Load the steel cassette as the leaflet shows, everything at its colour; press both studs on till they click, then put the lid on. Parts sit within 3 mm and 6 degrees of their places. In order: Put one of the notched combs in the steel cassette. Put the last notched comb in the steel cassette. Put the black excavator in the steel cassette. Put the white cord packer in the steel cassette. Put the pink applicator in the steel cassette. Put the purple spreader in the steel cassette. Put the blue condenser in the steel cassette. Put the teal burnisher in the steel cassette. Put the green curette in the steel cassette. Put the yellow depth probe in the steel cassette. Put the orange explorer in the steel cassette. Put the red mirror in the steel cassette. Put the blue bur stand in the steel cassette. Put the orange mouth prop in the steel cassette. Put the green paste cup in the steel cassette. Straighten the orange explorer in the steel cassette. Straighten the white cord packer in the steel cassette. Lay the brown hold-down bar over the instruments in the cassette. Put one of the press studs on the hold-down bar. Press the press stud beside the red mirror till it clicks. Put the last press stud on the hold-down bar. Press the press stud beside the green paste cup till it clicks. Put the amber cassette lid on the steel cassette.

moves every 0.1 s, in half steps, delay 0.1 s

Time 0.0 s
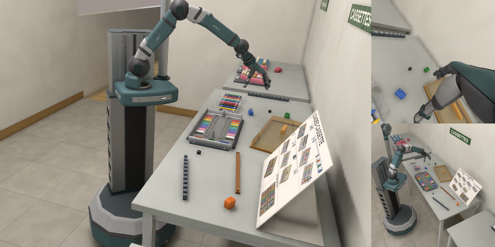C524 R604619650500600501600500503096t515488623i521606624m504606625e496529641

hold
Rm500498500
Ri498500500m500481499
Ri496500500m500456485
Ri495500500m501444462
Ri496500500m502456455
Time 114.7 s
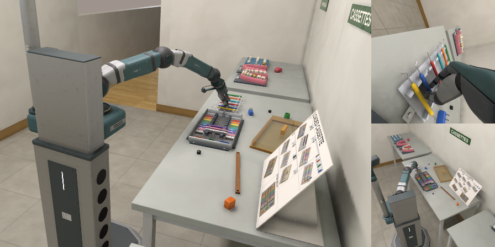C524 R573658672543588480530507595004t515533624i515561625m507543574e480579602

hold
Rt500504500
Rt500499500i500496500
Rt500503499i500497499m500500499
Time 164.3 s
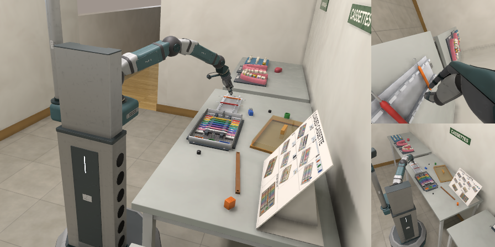C524 R583647705543588480529507595005t515532624i515561626m506543574e488571632

B527500497
B518500498
hold
hold
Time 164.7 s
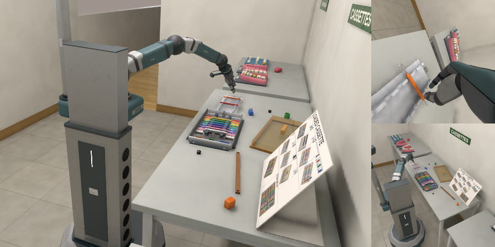C524 R587647714543588480530508595005t515532624i515561626m506543574e493571643

hold
hold
hold
hold
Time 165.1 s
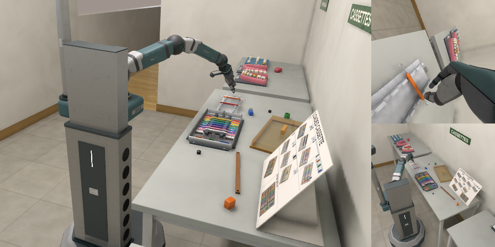C524 R587647713543588480530507595005t515532624i515561626m506543574e493571643

R499502499
R497514500
R494528500
R496540499
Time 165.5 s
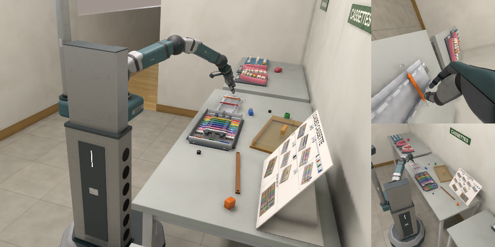C524 R587649713543588480530507595005t515532624i515561626m506543574e493571643

R497544500
R497538500
R499526501
R500514500
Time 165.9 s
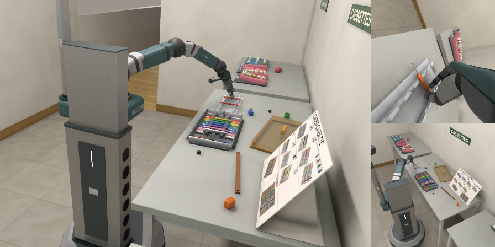C524 R586657713543588480530507595005t515532624i515561626m506543574e494575644

hold
hold
Rt501505500i501494500
hold
Rt500505500i501494500
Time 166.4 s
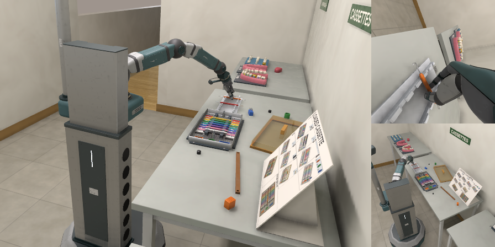C524 R586658713543588480530507595004t515533624i515560626m506543574e494576644

Rt500501500
Rt500505499i501494498m500500499
Rt501508497i501491496m500500497
hold
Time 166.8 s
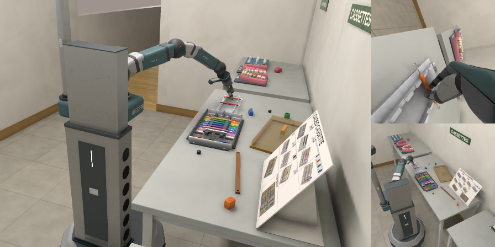C524 R586658713543588480530507595000t515535625i516556626m506543574e494576644

Rt501510497i501491497m500500497
Rm500500497
Rm500500497
Rm500500497
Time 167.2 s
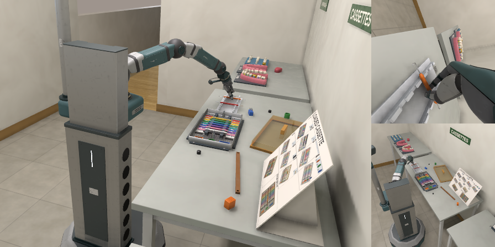C524 R586658713543588480530507595000t515536624i516556626m506543570e494576644

R500496500
R500482500m500500497
R501466496
R513450482500502500500
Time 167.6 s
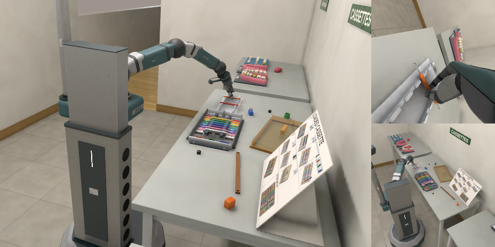C524 R586657713543588480530507595000t515536624i516556626m506543567e494575644

R527448465499506501500m500500497
R544462448499508501500
R549486439499510501500
R544500445499510501500m500501498
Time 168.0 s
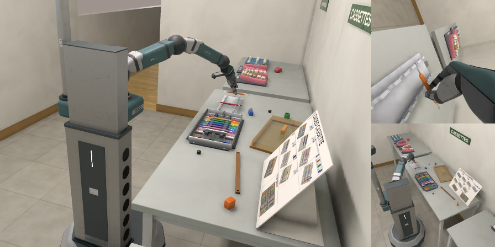C524 R591647707542588478533508594000t515536624i516556626m506544564e494571641

R531500460
R516500479499502499500
hold
hold
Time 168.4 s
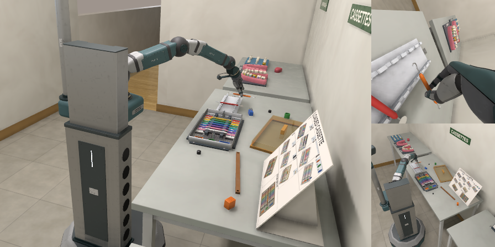C524 R597647698540588475538509592000t515536624i516556626m506545563e497572637

R501500499
hold
B494500501
B484500502
B472500504
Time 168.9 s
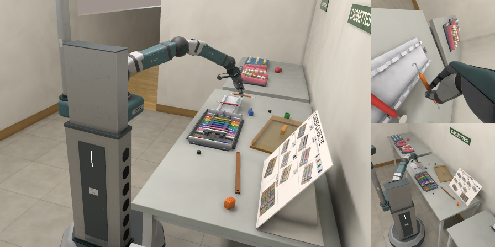C524 R598648698541588475538509592000t515536624i516556626m506545563e497572637

B462500506
B453500508
B444499510
B438499511
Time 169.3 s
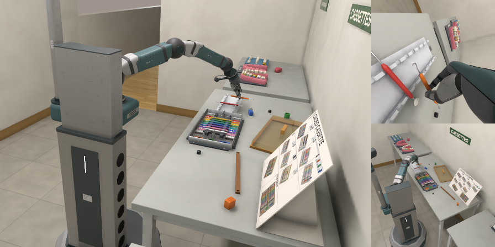C524 R591648686541588475536509593000t515536624i516556626m506545563e491572624

B433499510
B431499508
B430499510
B432499509
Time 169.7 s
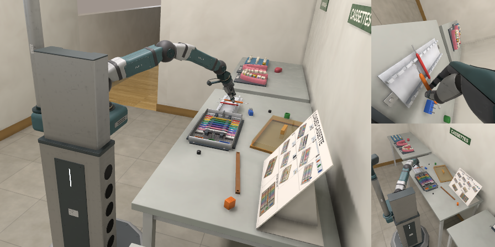C524 R579648665542588477533509594000t515536624i516556626m506545563e481572600

B436500509
B441500508
B448500508
B457500508
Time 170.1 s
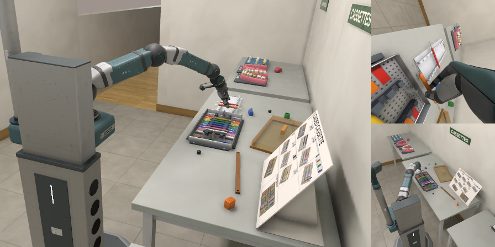C524 R567647643542588478531509595000t515536624i516556626m506545563e471572576

B467500506
B478500504
B490500501
hold
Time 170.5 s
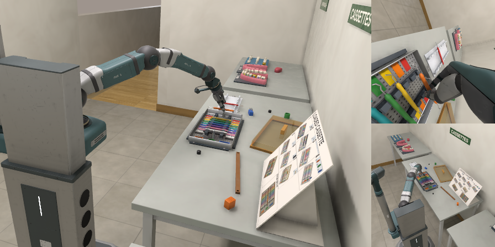C524 R561647632543588479529509595000t515536624i516556626m506545563e466572563

hold
R500516500 B500500500
R500530497
R500540497
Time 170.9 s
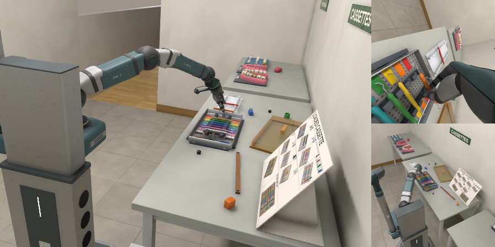C524 R561648632543588479529509595000t515536624i516556626m506545563e466573563

R500540500
R499534499
R500524500
R500514500
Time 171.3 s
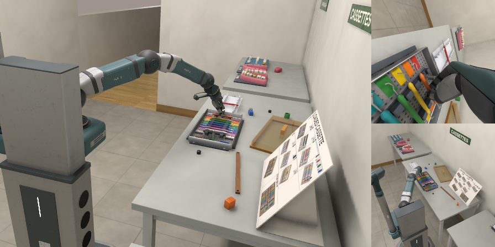C524 R561656632543588479529509595000t515536624i516556626m506545563e467576564

R500508500
hold
hold
R501496501
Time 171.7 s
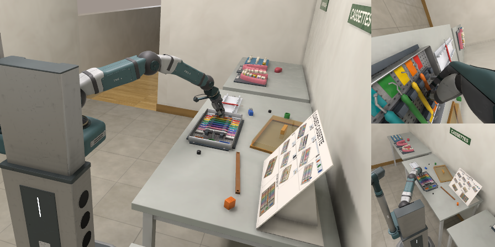C524 R561658631543588478529509595000t515536624i516556626m506545563e467577564

R500494503t501507498i501493498
Rt500502499i500498499
Rt500499500i500501500
Rt500497500i500504500
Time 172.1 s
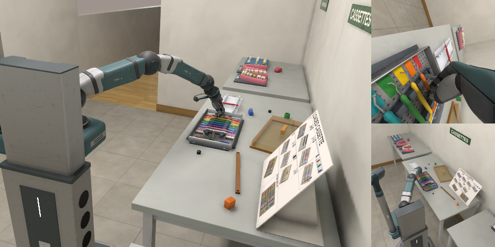C524 R561658632543588479529509595000t515535625i516555626m506545562e467577564

R500498500t500497500
hold
Rt500499500i499503500m500500501
Rt500501500m500499505
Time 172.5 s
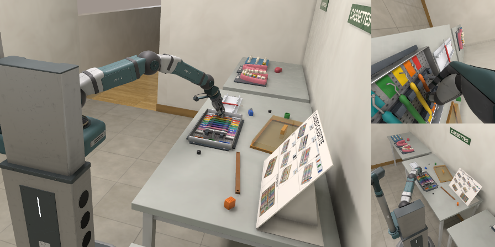C524 R561657632543588479529509595005t515531625i516559626m506545562e467577564

Rm500497506
Rt500502500m500499507
Rm500500504
R501498501m500500503
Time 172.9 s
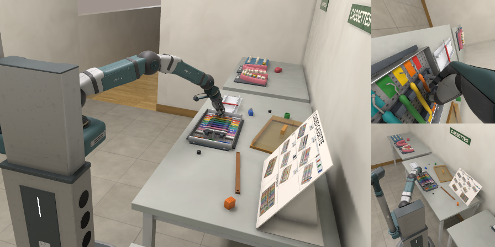C524 R561657632543588479529509595004t515532625i515561626m506542568e467577564

Rm500500502
R500494503m500500502
R500488503m500500502
R499478501m500500502
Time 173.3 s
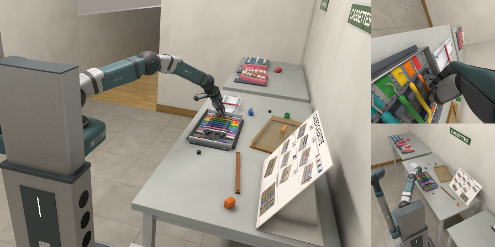C524 R561657632543588479529509595004t515533625i515561626m506543571e467577564

R499468501m500501502
R487460510501498499500
R476458521
R470472524503496500500
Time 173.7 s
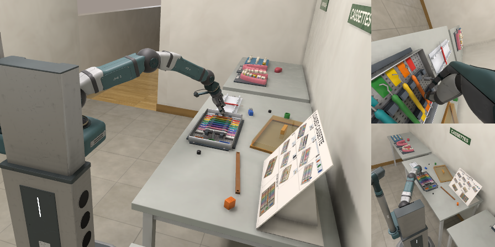C524 R560651633543588479529508595004t515533625i515561626m506543574e466574563

R475488523
R486500514
hold
R499500501
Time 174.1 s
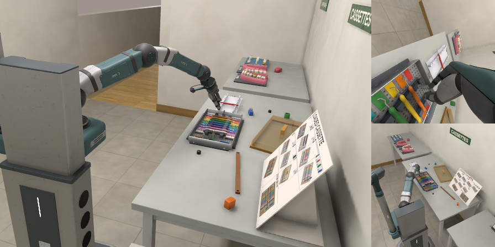C524 R555647637544588481527507596004t515533625i515561626m506544574e464570565

hold
hold
B507500500
B520500499
B535500498
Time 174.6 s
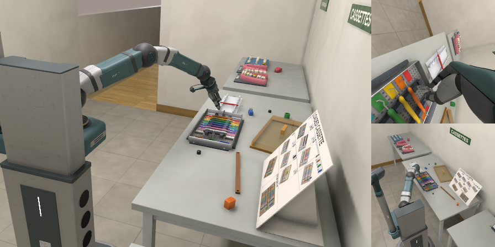C524 R555647639544588482527507596004t515533625i515561626m506544574e464570565

B547500497
B556500496
B562500495
B564500495
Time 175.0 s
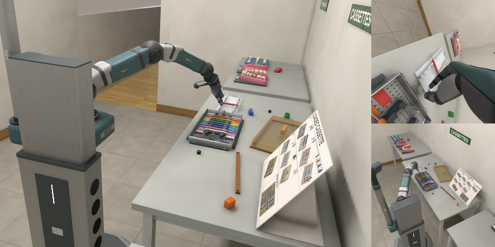C524 R562647657543588481528507596004t515533625i515561626m506544574e469570582

B562500495
B557500496
B549500496
B538500497
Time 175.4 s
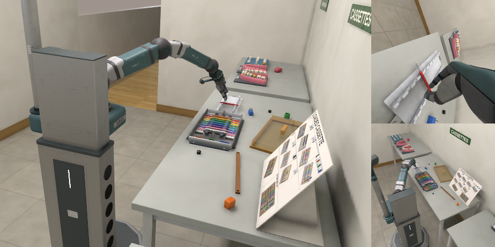C524 R571647680543588480529507595004t515533625i515561626m506544574e477570606

B523500498
B509500499
hold
hold
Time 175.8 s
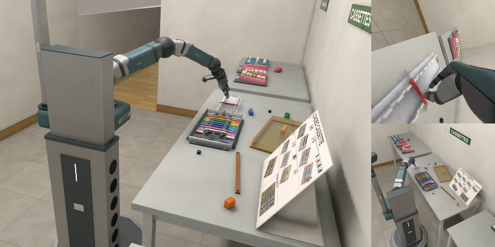C524 R574647687543588480530507595004t515533625i515561626m506544574e480570616

hold
hold
hold
hold
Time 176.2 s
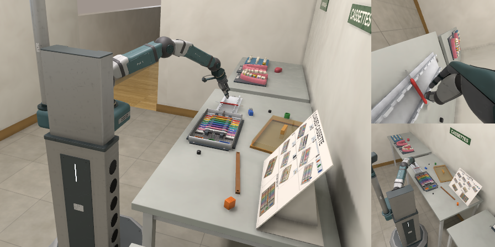C524 R574647687543588480529507595004t515533625i515561626m506544574e480570616

hold
R501514501
R503528503
R503540503
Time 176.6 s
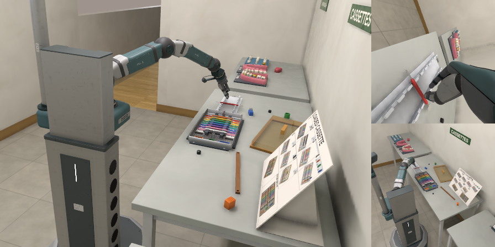C524 R574649687543588480529507595004t515533625i515561626m506544574e480571616

R501544501
R500536500
R500526500
R500512500
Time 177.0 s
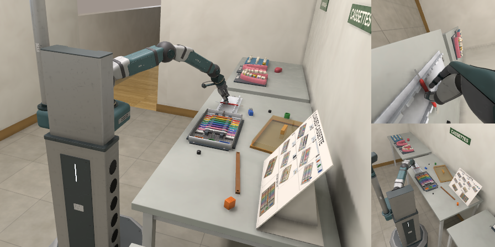C524 R574657687543588480529507595004t515533625i515561626m506544574e482576617

hold
R500502500
Rt501501500i501494500
hold
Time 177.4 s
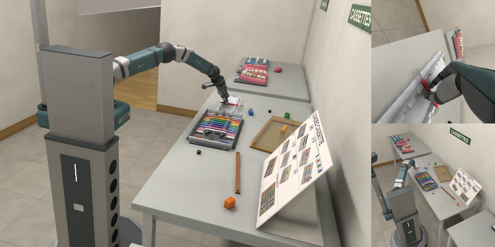C524 R574658687543588480529507595005t515533625i515561626m506544574e482576618

Ri501494500
Ri501494500
Rt500505499i500497499
Rt501509497i501493497m500500498
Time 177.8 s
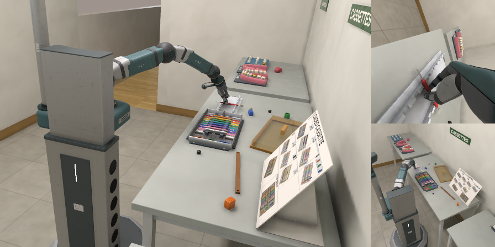C524 R574658687543588480529507595002t515533625i516555626m506544574e482577618

Rt501511497i501493497m500500497
Ri501492497m500500497
Rm500500497
Rm500500497
Rm500500497
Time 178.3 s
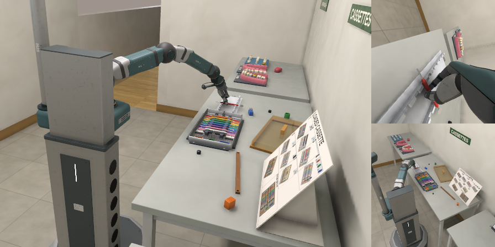C524 R574658687543588480529507595000t515534624i516554625m506544570e482577618

R499498501
R499486501m500500497
R500472500
R499456499
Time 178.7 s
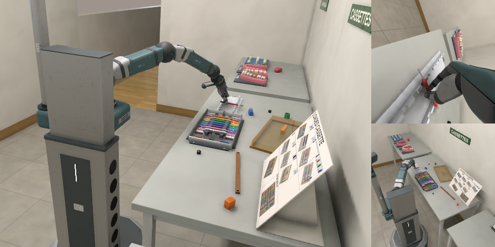C524 R574656687543588480529507595000t515535624i516555626m506544567e482576618

R496450496499500501500m500500497
R489462489497498500500
R484478484497498500500
R489490489m500501498
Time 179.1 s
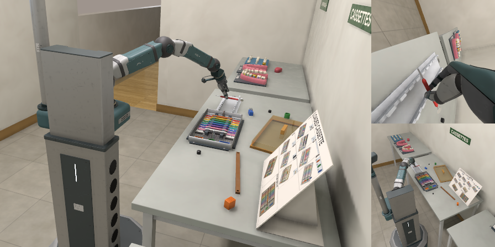C524 R573648686543588480528508596000t515535624i516555626m507544564e480570616

R494498494499500501500
hold
hold
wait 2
B496500500
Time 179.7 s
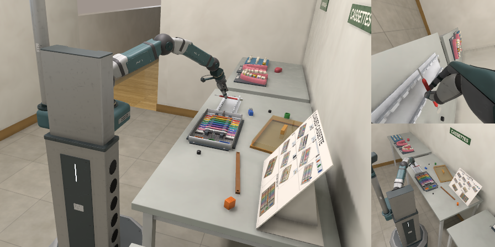C524 R571647685543588479528509596000t515535624i516555626m507545563e479567615

B486500499
B471500499
B457500499
B447500499
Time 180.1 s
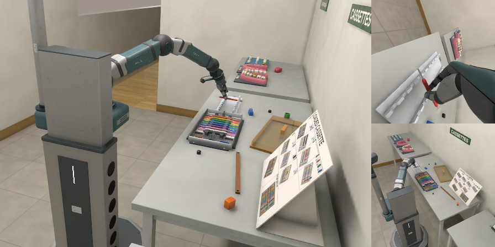C524 R570648679543588479528509595000t515535624i516555626m507545563e478567610

B441500499
R500498500 B439500498
B442500498
B449500498
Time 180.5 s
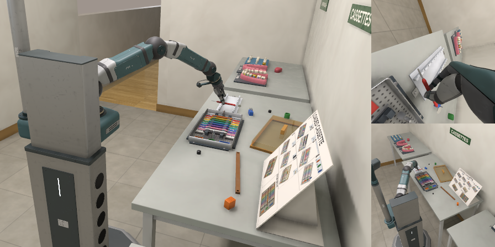C524 R564647656543588479529509595000t515535624i516555626m507545563e471567587

B461500499
B475500499
B490500500
hold
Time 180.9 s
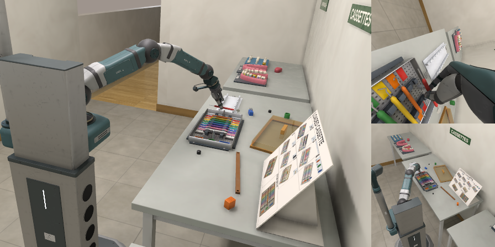C524 R559647638543588479529509595000t515535624i516555626m507545563e466567570

hold
hold
hold
R500500500
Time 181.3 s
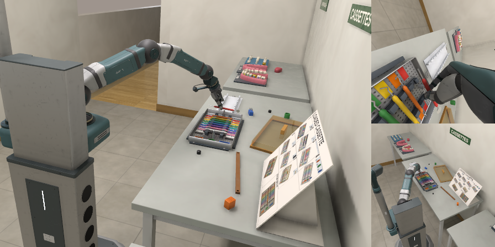C524 R559647639543588479529509595000t515535624i516555626m507545563e466567570

hold
hold
R500502500
R499516501
R499530501
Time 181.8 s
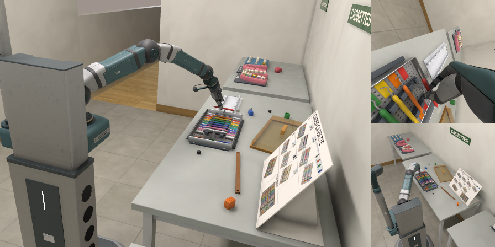C524 R559647639542588479529509595000t515535624i516555626m507545563e466567570

R499538501
R500540500
R500536500
R501526501
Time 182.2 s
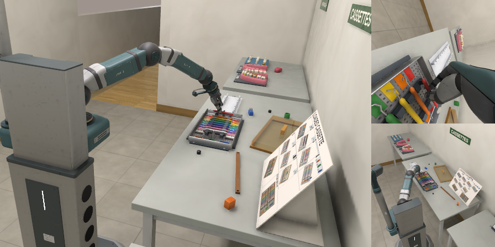C524 R559655639542588479529509595000t515535624i516555626m507545563e467570571

R500514500
hold
hold
hold
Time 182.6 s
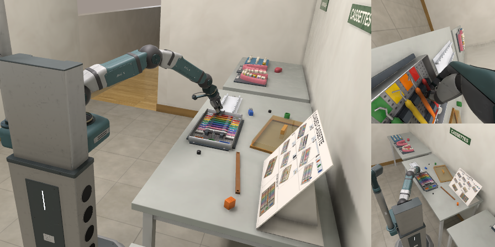C524 R559658639543588479529509595000t515535624i516555626m507545563e468572572

R499496501
R499494501t500507498i501494498
R500494500t500502499i500498499
Rt500499500i500501500
Rt500497500i500503500
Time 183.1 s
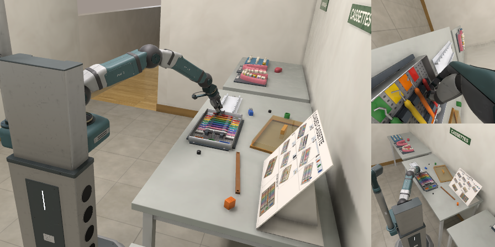C524 R559657639542588479529509595001t515534624i516555626m507545563e468572572

Rt500497500
hold
Rt501500500i499504500m500500502
Rt500501500i499503500
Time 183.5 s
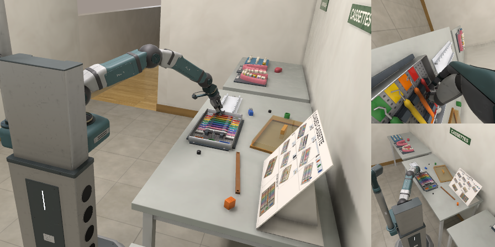C524 R559657639542588479529509595005t515531624i516558626m507545563e468572571

Rm500497504
Rt500501500m500498505
Rm500500504
R501498501m500500503
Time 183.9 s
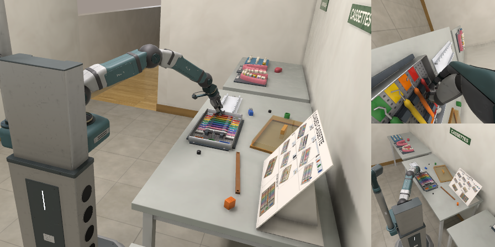C524 R559657639542588479529509595004t515532624i515560626m507543566e468572571

R501496501m500500502
R500492503m500500502
R499488501m500500502
R499476501m500500502
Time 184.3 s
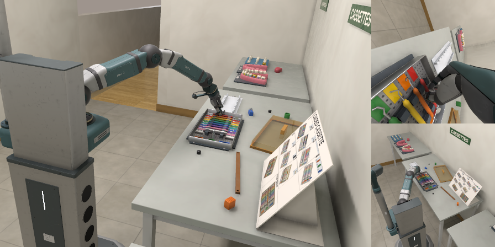C524 R559657639542588479529509595004t515533624i515561626m507543570e468572572

R500464497t500495500i500506500m500500502
R500446483504508501500t500483500i500517500m499500502
R500438463508516503500t500483500i500517500m499500502
R500450438513522504500m500500502
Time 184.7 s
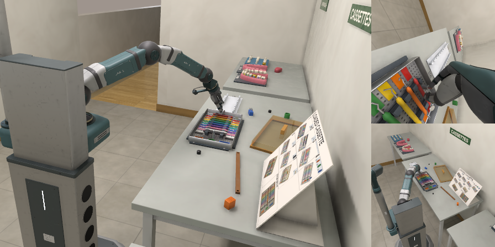C524 R559649638542588479531508595012t515528625i515566626m507543572e466567570

R501474417514528506500
R501492405516530507500
R501498402516532507500
R500498404516532507500
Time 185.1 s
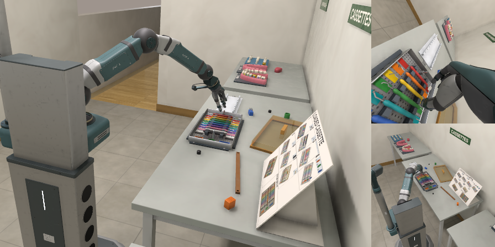C524 R558643623535592481548500588030t515515624i515578626m507543574e464554562

R500498404517532506500
R501500405516530504500
R503500404516530504500
R501500405516532504500
